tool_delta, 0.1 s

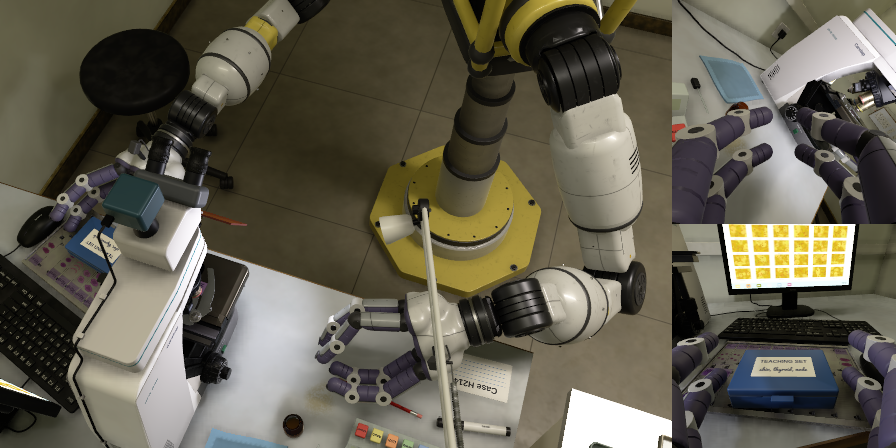R -497 1213 696, -50 17 -85, -86 0 50, 182, tips 29 -104 235, 29 103 235, -29 101 235, -29 -101 235. L -11 1144 403, -94 28 -17, -33 -69 64, 31, tips 29 29 234, 29 -28 234, -29 -29 234, -29 29 235. Camera 1274, -1 86 51, 100 1 0

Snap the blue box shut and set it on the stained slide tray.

R509499475500500500499t500502500i500500500m500501500r500499499 L500500500500500500499t500500500i500500500m500500500r500500500
